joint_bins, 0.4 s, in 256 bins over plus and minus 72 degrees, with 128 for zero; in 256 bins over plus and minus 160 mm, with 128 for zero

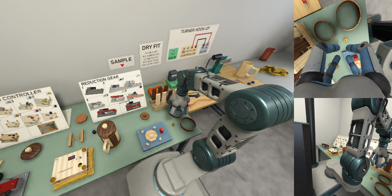R joints 90 -84 -5 122 0 63 -122, 344 -196 142, 0 0 -100, -44 90 0, 32, tips 0 -26 158, 25 0 157, 0 25 158, -25 0 158. Torso joints 575. Base. Camera 15 133 699, 65 -26 -71, -37 -93 0

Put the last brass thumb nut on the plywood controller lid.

130 124 132 146 127 106 118 50 128 128 128 128 128 128 128 128 128 128 128 128 128 128 128 128
